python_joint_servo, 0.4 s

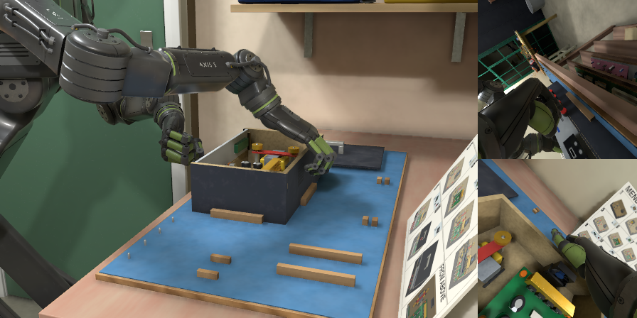R joints 60 50 -74 95 37 -66 66, 563 -271 70, 0 0 -100, 97 -23 0, 0, tips 65 95 80, 23 80 105, 4 84 111, -13 78 105, -32 68 91. L joints 17 12 -57 105 39 -38 -111, 386 -158 64, 80 -52 -29, 59 77 25, 0, tips 21 -44 81, 17 -48 125, 6 -44 75, -10 -40 66, -22 -39 60. Torso joints 427. Base. Camera 383 -1222 390, 7 95 -29, 100 -7 -1
right.servo_j([1.055, 0.868, -1.299, 1.664, 0.646, -1.154, 1.156])
right.gripper.move(0.000)
right.move_thumb(0.065, 0.095, 0.080)
right.move_index(0.023, 0.080, 0.105)
right.move_middle(0.004, 0.084, 0.111)
right.move_ring(-0.013, 0.078, 0.105)
right.move_little(-0.032, 0.068, 0.091)
left.servo_j([0.294, 0.203, -0.987, 1.834, 0.678, -0.663, -1.929])
left.gripper.move(0.000)
left.move_thumb(0.021, -0.044, 0.081)
left.move_index(0.017, -0.048, 0.125)
left.move_middle(0.006, -0.044, 0.075)
left.move_ring(-0.010, -0.040, 0.066)
left.move_little(-0.022, -0.039, 0.060)
torso.move(0.427)
base.move(0.000, 0.000, 0.000)

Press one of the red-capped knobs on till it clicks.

right.servo_j([1.050, 0.877, -1.299, 1.671, 0.646, -1.153, 1.157])
right.move_thumb(0.064, 0.095, 0.080)
right.move_middle(0.004, 0.085, 0.111)
right.move_ring(-0.014, 0.077, 0.105)
right.move_little(-0.032, 0.069, 0.091)
left.servo_j([0.299, 0.202, -0.989, 1.826, 0.685, -0.660, -1.932])
left.move_thumb(0.021, -0.044, 0.082)
left.move_index(0.017, -0.049, 0.125)
